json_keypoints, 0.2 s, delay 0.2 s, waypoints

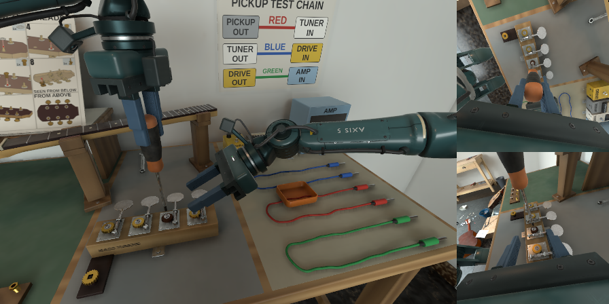R 435 -22 101, 0 86 -50, 100 0 0, 54. L 436 38 242, 0 -1 -100, 88 -47 1, 28. Base. Camera 118 -20 375, 85 -19 -49, -22 -97 0
{"right": {"points": [434.4, -126.1, 161.0, 398.1, -22.3, 100.6, 471.7, -22.4, 100.9]}, "left": {"points": [435.6, 38.8, 362.1, 457.1, 26.3, 242.2, 414.4, 49.1, 242.0]}, "base": [0.0, 0.0, 0.000]}

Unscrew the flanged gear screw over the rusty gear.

{"right": {"points": [433.9, -125.3, 162.0, 397.5, -22.0, 100.6, 471.1, -22.3, 100.6]}, "left": {"points": [435.3, 37.7, 362.4, 436.5, 27.3, 242.4, 433.8, 47.1, 242.4]}, "base": [-0.3, -0.4, 0.000]}
